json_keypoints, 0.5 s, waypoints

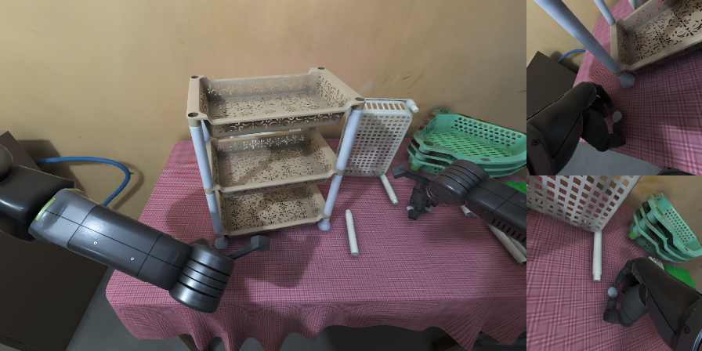R 598 -420 7, -1 0 -100, 87 -48 -1, 17, tips 17 24 107, 17 69 107, 6 43 72, -9 40 64, -21 40 58. L 412 121 8, 0 1 -100, -86 -51 0, 17, tips 17 -24 107, 18 -69 108, 6 -43 73, -9 -40 65, -21 -39 58. Base. Head 0 31. Camera 171 -1 514, 75 0 -66, 0 -100 0
{"right": {"points": [599.3, -420.6, 127.3, 582.4, -411.3, 7.5, 614.6, -429.2, 7.2], "thumb": [16.7, 24.0, 106.9], "index": [17.1, 68.5, 107.3], "middle": [6.3, 43.1, 72.5], "ring": [-9.4, 40.2, 64.2], "little": [-21.4, 39.9, 58.0]}, "left": {"points": [412.8, 120.7, 127.9, 396.5, 111.9, 7.9, 428.3, 130.8, 7.9], "thumb": [17.3, -24.1, 106.8], "index": [17.5, -68.8, 108.3], "middle": [6.3, -43.4, 72.6], "ring": [-9.5, -40.0, 64.5], "little": [-21.5, -39.2, 58.1]}, "base": [0.0, 0.0, 0.000], "head": [0.001, 0.549]}

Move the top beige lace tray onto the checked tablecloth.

{"right": {"points": [599.3, -420.6, 143.3, 582.3, -411.3, 23.5, 614.7, -429.2, 23.2], "thumb": [16.5, 24.3, 106.5], "index": [16.9, 69.2, 107.1], "middle": [6.3, 43.2, 74.1], "ring": [-10.4, 40.2, 65.8], "little": [-21.4, 38.9, 59.3]}, "left": {"points": [412.8, 120.7, 143.9, 396.4, 111.9, 23.9, 428.4, 130.9, 23.9], "thumb": [17.2, -24.5, 106.8], "index": [17.4, -69.5, 108.3], "middle": [6.3, -43.4, 74.2], "ring": [-9.5, -40.0, 66.1], "little": [-21.5, -39.2, 59.7]}, "base": [-0.4, 0.4, 0.000]}
